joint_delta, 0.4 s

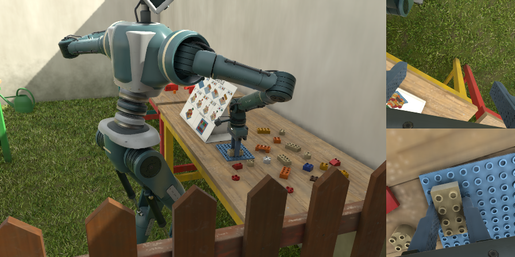R joints 72 47 -113 113 -118 62 -80, 343 -189 32, 0 1 -100, 41 91 1, 31. L joints 108 120 -95 139 92 -104 19, 199 431 283, 0 0 -100, -1 100 0, 110. Torso joints 406. Base. Camera -615 -1077 653, 58 72 -37, 78 -62 2

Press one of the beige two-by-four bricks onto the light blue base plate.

R498497500496499499500469
